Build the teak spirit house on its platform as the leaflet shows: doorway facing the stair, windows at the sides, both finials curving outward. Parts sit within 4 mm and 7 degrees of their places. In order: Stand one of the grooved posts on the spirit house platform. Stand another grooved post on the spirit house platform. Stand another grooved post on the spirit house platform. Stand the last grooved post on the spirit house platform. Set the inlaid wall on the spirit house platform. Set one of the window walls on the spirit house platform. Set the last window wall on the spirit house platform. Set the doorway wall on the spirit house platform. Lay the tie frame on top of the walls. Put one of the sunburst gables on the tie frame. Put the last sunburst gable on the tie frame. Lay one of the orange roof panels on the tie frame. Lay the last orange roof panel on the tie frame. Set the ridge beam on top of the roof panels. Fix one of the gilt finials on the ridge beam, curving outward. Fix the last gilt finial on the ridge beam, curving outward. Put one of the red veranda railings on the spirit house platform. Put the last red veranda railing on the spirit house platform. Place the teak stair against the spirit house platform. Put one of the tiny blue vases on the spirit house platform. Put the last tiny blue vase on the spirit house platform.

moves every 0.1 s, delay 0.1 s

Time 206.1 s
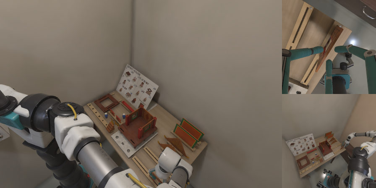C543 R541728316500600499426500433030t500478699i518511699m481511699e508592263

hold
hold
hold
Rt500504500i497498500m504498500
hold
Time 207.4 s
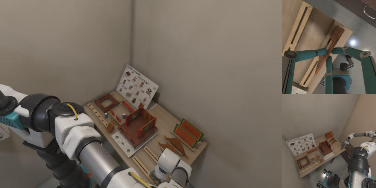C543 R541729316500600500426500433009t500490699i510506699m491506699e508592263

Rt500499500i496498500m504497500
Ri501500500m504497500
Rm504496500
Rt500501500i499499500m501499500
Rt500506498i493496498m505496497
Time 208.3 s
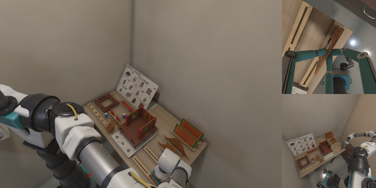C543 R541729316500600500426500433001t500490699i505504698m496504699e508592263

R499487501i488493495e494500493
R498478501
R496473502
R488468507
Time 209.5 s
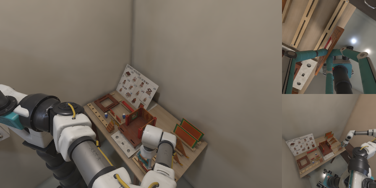C543 R518703335501600500426501433001t500490699i505504698m496504699e503584261

R460469549
R465469553
R471469556e539524542
R478469559500500500500e541529550
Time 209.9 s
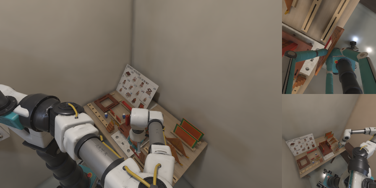C543 R506692352502600501426502433001t500490699i505504698m496504699e514588271

R484469562e540530557
R489470563e537531561
R492470564
R494470564
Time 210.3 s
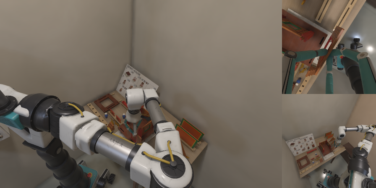C543 R502683372502600501426502433001t500490699i505504698m496504699e528599291

R495472564501500499500
R495478557
R496487544
R497495527
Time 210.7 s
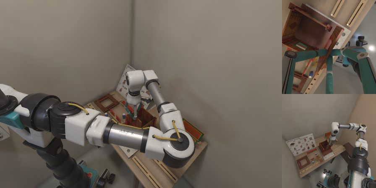C543 R501674394502600501426502433001t500490699i505504698m496504699e535608313

hold
R498499503
R498499500
hold
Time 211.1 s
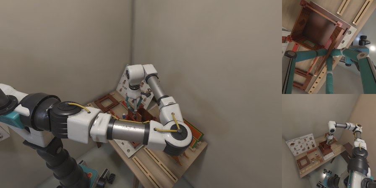C543 R501674398502600501426503433001t500490699i505504698m496504699e536609317

hold
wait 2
R498499498
R498499497
hold
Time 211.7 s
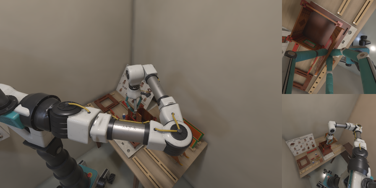C543 R501674398502600501426503433001t500490699i505504698m496504699e536609317

hold
hold
hold
R499501499499500501500
R499505499498501501500
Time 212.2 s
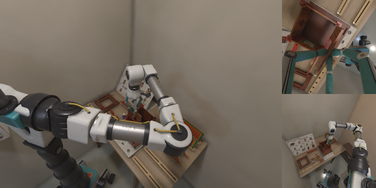C543 R501675397502600501426502433001t500490699i505504698m496504699e536609316

R498507499497501501500
R498507500
R498504500
R499501499500500500500
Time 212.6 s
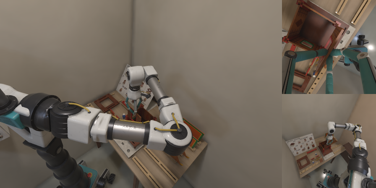C543 R501677397501600498425500434001t500490699i505504698m496504699e536610318

hold
R499499499
hold
hold
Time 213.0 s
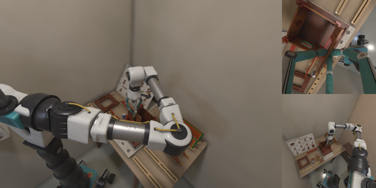C543 R501677397501600499425500434001t500490699i505504698m496504699e536610317

hold
hold
R498498500
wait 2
R498500500
R497502500
R497504500
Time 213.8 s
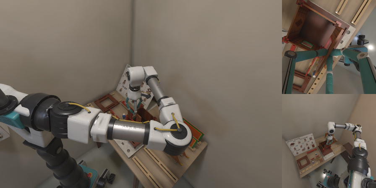C543 R501678397501600499425500434001t500490699i505504698m496504699e536610318

R498505500
hold
hold
R498500499
